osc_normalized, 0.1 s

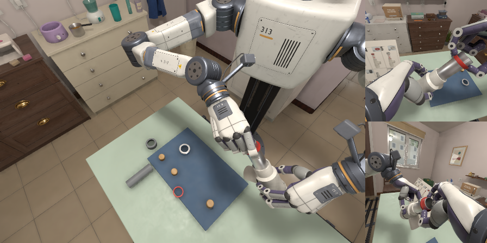R 494 78 1148, 7 68 -73, 76 44 48, 22, tips 16 22 106, 17 72 108, 6 45 65, -10 42 57, -22 41 52. L 502 148 1075, -19 -55 -81, -98 14 14, 44, tips 11 -17 124, 24 -76 125, 6 -77 126, -10 -42 56, -22 -41 51. Base. Camera 720 55 1529, -44 -35 -83, -57 82 -4

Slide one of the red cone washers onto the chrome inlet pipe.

[0.000, 0.000, 0.000, 0.000, 0.000, 0.000, 0.86, 0.000, 0.000, 0.000, 0.000, 0.000, 0.000, 0.000, 0.000, 0.000, 0.000, 0.000, 0.000, 0.000, 0.000, 0.000, 0.000, 0.000, 0.000, 0.000, 0.000, 0.000, 0.39, 0.000, 0.000, 0.000, 0.000, 0.000, 0.000, 0.000, 0.000, 0.000, 0.000, 0.000, 0.000, 0.000, 0.000, 0.000, 0.000, 0.000, 0.000]
